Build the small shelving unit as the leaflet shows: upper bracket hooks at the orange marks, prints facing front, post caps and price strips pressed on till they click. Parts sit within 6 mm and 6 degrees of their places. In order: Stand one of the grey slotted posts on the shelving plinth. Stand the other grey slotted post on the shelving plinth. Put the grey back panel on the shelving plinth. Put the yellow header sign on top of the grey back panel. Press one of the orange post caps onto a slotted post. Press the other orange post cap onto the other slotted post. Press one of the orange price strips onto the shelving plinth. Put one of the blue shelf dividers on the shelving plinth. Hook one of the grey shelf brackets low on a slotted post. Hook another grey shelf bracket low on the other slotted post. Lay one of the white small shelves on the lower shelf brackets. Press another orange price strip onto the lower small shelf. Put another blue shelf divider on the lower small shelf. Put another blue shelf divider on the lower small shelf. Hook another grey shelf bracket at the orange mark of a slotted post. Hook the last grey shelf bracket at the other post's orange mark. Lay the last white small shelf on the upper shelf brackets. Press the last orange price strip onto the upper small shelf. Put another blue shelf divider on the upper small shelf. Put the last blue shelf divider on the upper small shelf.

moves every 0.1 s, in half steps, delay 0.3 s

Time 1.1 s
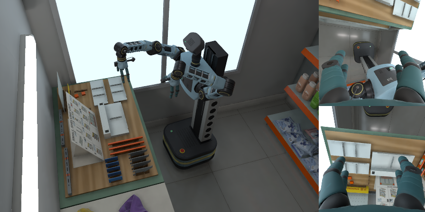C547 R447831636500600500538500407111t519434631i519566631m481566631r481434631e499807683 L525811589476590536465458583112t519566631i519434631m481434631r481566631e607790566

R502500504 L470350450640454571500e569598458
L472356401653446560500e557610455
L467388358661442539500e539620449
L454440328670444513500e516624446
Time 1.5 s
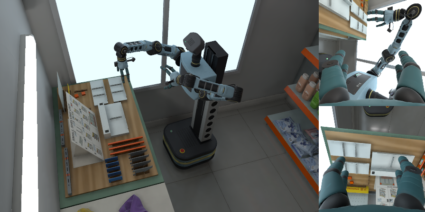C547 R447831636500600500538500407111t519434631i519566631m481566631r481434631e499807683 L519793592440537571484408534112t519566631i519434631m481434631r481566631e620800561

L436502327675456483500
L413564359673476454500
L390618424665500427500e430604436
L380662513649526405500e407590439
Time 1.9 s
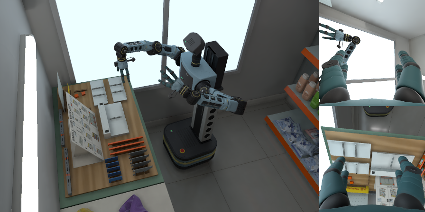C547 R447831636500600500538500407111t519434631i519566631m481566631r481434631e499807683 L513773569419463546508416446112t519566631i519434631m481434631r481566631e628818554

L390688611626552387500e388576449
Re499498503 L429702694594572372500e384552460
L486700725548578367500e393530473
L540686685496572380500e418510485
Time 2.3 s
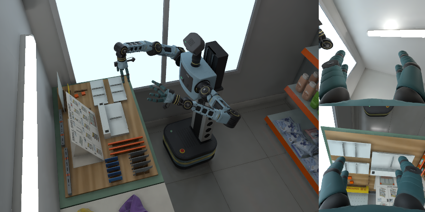C547 R447831636500600500538500407111t519434631i519566631m481566631r481434631e499807682 L495792555405472513489493401112t519566631i519434631m481434631r481566631e620835544

Re499502498 L576666598452558401500e447494492
L593646511426546421500e471488499
L600624454415538431500e489484500
L603602425418534439500
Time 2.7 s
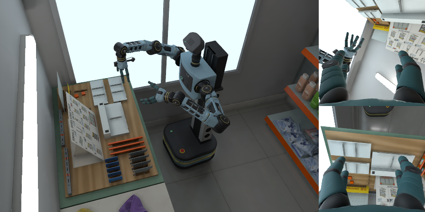C547 R446831636500600500538500407111t519434631i519566631m481566631r481434631e499806683 L491826586417530547465536414112t519566631i519434631m481434631r481566631e604841539

L605580415426532442500
L603560416436528445500
L599540420444526450500
L590526430455522454500e496492502
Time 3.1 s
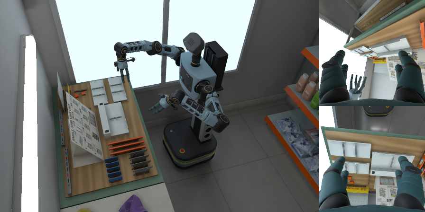C547 R447831636500600500538500407111t519434631i519566631m481566631r481434631e499807683 L508847580447575538455512412112t519566631i519434631m481434631r481566631e603839539

L579516441463518459500e498490501
L565508453473514466500e498490501
L549502467480512474500
L533500480486508482500
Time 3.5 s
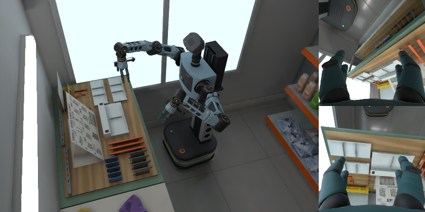C547 R447831636500600500538500407111t519434631i519566631m481566631r481434631e499807683 L524855567474595519444501417112t519566631i519434631m481434631r481566631e603839539

hold
hold
hold
hold
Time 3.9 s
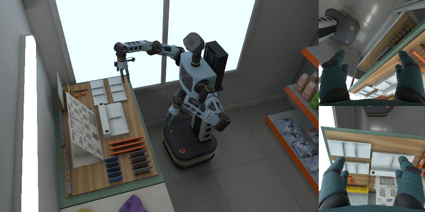C547 R447831636500600500538500407111t519434631i519566631m481566631r481434631e499806683 L532856561488599510439500421112t519566631i519434631m481434631r481566631e604838539

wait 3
L502498504
L502496506
hold
L502498504
hold
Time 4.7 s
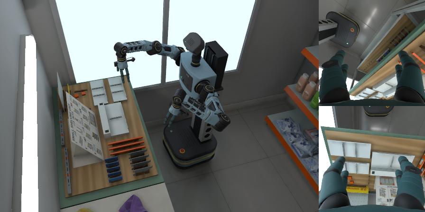C547 R447831636500600500538500407111t519434631i519566631m481566631r481434631e499806683 L533856561489599509439500421112t519566631i519434631m481434631r481566631e603837539

hold
B501501503
B504505511
B507511522
B511518534
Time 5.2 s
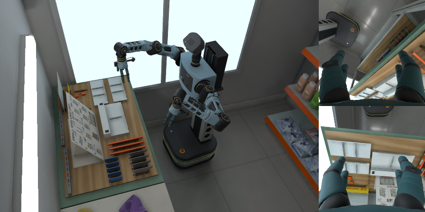C547 R447831636500600500538500408111t519434631i519566631m481566631r481434631e499806683 L533856561489599509439500421112t519566631i519434631m481434631r481566631e603837539

B515523545
B517528554
B519532561
B521535568
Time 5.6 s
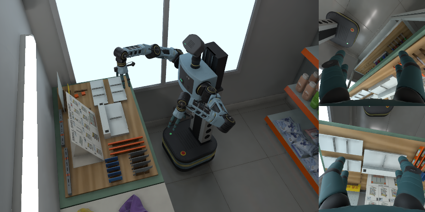C547 R448831619500600500545500411111t519434631i519566631m481566631r481434631e497807672 L540855551489599507445500416112t519566631i519434631m481434631r481566631e611837535

B522537573
B523538575
B523539576
B523539575
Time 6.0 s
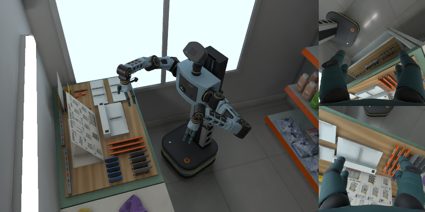C547 R459831576500600500562500421111t519434631i519566631m481566631r481434631e496806640 L562856527487599505463500407112t519566631i519434631m481434631r481566631e633837526

B522537572
B520534567
B519531560
B517527552
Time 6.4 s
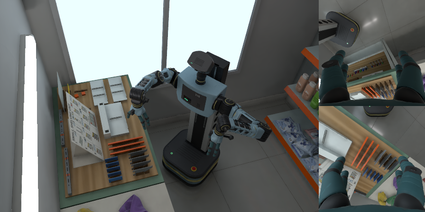C547 R482831529500600501578500438111t519434631i519566631m481566631r481434631e503806600 L593856505486599502485500401112t519566631i519434631m481434631r481566631e662837521

B513521542
B510516532
B507510520
B503504509
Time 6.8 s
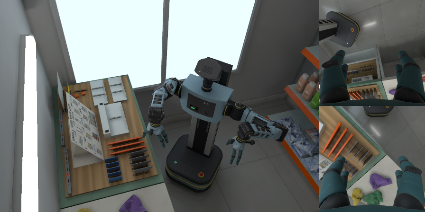C547 R506831497500600501588500453111t519434631i519566631m481566631r481434631e515806570 L620856494486599500503500400112t519566631i519434631m481434631r481566631e686837522

B505499508
B514495519
B525493534
B535491547
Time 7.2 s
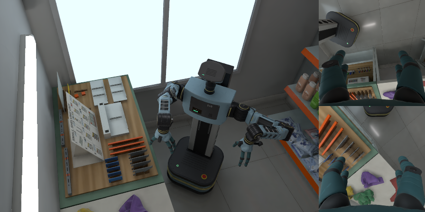C547 R514831489500600500590500457111t519434631i519566631m481566631r481434631e520806560 L628856492486599499508500400112t519566631i519434631m481434631r481566631e695837523

B543489557
B549488564
B551488568
B551488568
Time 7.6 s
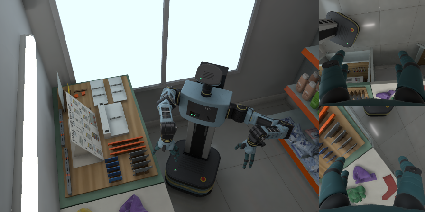C547 R520831471500600500595500468111t519434631i519566631m481566631r481434631e519807544 L633856487486599497520500402112t519566631i519434631m481434631r481566631e696837525

B548488565
B543489558
B535491548
B526493536
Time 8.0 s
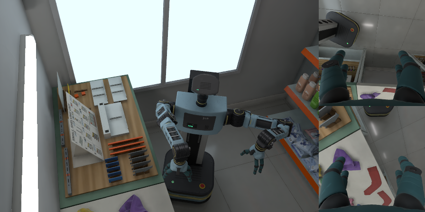C547 R536831439500600500599500488111t519434631i519566631m481566631r481434631e520807512 L643856478487599495539500408112t519566631i519434631m481434631r481566631e697837529

B516496522
hold
hold
B501500501
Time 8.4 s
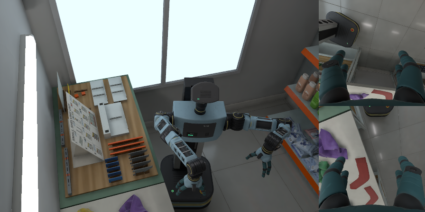C547 R550831421500600501600500502111t519434631i519566631m481566631r481434631e524806489 L651856474488599493551500414112t519566631i519434631m481434631r481566631e697837533

B502499503
B503499504
B504499505
B505498507
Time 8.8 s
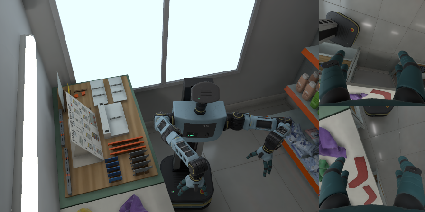C547 R551830421500600500600500503111t519434631i519566631m481566631r481434631e525806486 L651855475488599493552500415112t519566631i519434631m481434631r481566631e697837533

B506498508
B507498509
B507498509
B507498510
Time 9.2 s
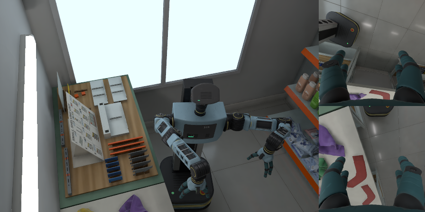C547 R553831418500600500600500505111t519434631i519566631m481566631r481434631e526806484 L652856474488599493554500416112t519566631i519434631m481434631r481566631e697837533

B508497511
B509497512
B509497513
B510498513
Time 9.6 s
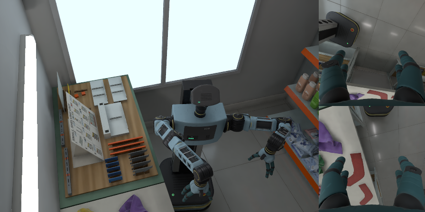C547 R556831415500600500600500507111t519434631i519566631m481566631r481434631e527806480 L654856473489599492556500417112t519566631i519434631m481434631r481566631e697837534

B510497513
B510497514
B510497514
B510497514
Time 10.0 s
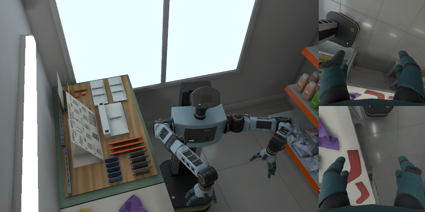C547 R561831410500600500599500511111t519434631i519566631m481566631r481434631e529806474 L656856472489599492559500419112t519566631i519434631m481434631r481566631e697837534

B510497514
B510497513
B510497513
B510497513
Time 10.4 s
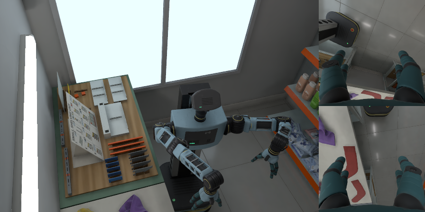C547 R566831405500600500599500516111t519434631i519566631m481566631r481434631e532806468 L659856472489599491563500422112t519566631i519434631m481434631r481566631e697837535

B509498513
B509498512
B508497511
B508497511
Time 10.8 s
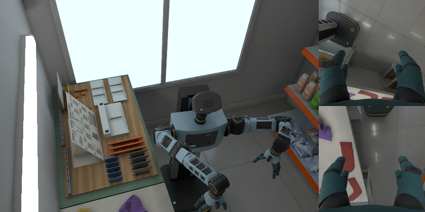C547 R571831401500600500598500520111t519434631i519566631m481566631r481434631e535806462 L661856471490599491566500425112t519566631i519434631m481434631r481566631e697837536

B507498510
B507498509
B506498508
B505499507
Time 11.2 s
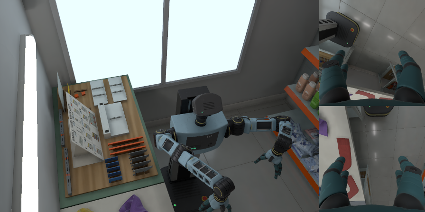C547 R576831397500600500597500523111t519434631i519566631m481566631r481434631e538806456 L664856470490599491569500427112t519566631i519434631m481434631r481566631e696837537

B504499506
B504499505
B503499504
hold
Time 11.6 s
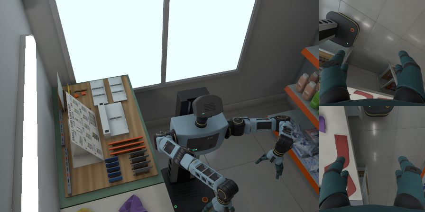C547 R579831395500600500597500525111t519434631i519566631m481566631r481434631e539806453 L665856470490599491570500429112t519566631i519434631m481434631r481566631e696837537

hold
hold
hold
hold
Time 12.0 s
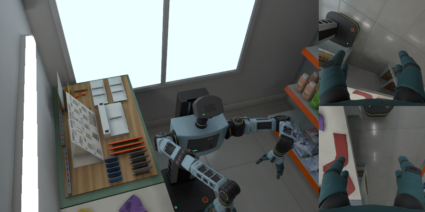C547 R581831394500600500596500526111t519434631i519566631m481566631r481434631e540806452 L666856470490599490571500429112t519566631i519434631m481434631r481566631e696837538

hold
hold
hold
hold
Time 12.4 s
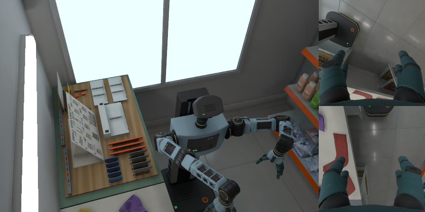C547 R581831394500600500596500526111t519434631i519566631m481566631r481434631e540806452 L666856470490599490571500429112t519566631i519434631m481434631r481566631e696837538

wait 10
R503506503502496495500
R517522504507484486500
R538542508514468472500
R564562514522452454500
R591570525526438433500
R615566541529430408500e454544458
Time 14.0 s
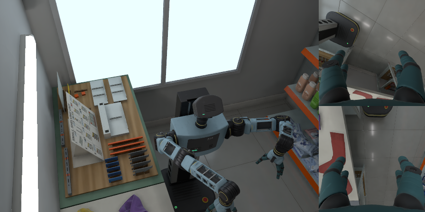C547 R583833394504600503595496531111t519434631i519566631m481566631r481434631e540807451 L666856470490599490571500429112t519566631i519434631m481434631r481566631e696837538

R630540556527428383500e439552454
R635498565525436357500e426566453
R623442561519456338500e412578450
R590384538515482323500e399588455
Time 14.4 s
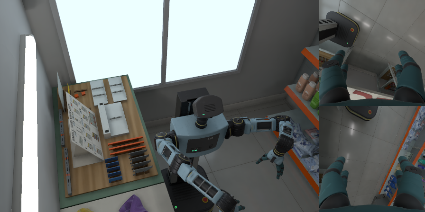C547 R599844399536590524570457557111t519434631i519566631m481566631r481434631e535812446 L666856470490599490571500429112t519566631i519434631m481434631r481566631e696837538

R539334499511516320500e389600462
R475308450513552328500e375608476
R408310404517582350500e365612494
R349340372523604384500e359612511 Le501502497
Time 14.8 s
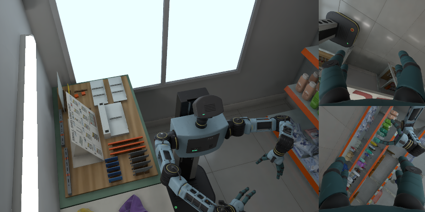C547 R620833409583529547494420560111t519434631i519566631m481566631r481434631e523822439 L666856470490599490571500429112t519566631i519434631m481434631r481566631e696837538

R311390369529612425500e356604530
R312446397533604471500e358588549
R359500444539582516500e381560552
R437558489541554557500e419524540
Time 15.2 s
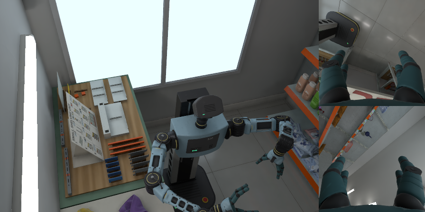C547 R607802393588453506461435565111t519434631i519566631m481566631r481434631e502839436 L666856470490599490571500429112t519566631i519434631m481434631r481566631e696837538

R508622520535530589500e459500521
R547686539523516616500e491486504
R551732555507500636500e505486496
R529752575496482647500e518488490
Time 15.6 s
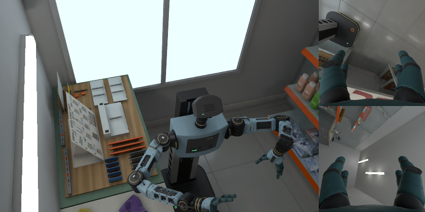C547 R587803382583465458497421561111t519434631i519566631m481566631r481434631e482849443 L665855470490599490571500429112t519566631i519434631m481434631r481566631e696837538

R497746592492464646500 Le500498500
R467724607491448640500
R442696611496438630500
R425662607499434617500
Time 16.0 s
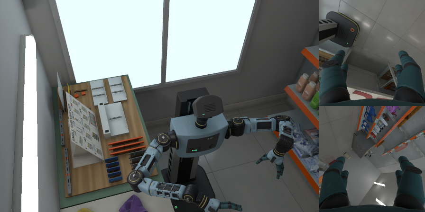C547 R595841390584531456553438558111t519434631i519566631m481566631r481434631e481848443 L666855470490599490571500429112t519566631i519434631m481434631r481566631e696837538

R416628600504434602500
R413596588507436588500
R419570575509442574500
R430548560509452559500e522502491
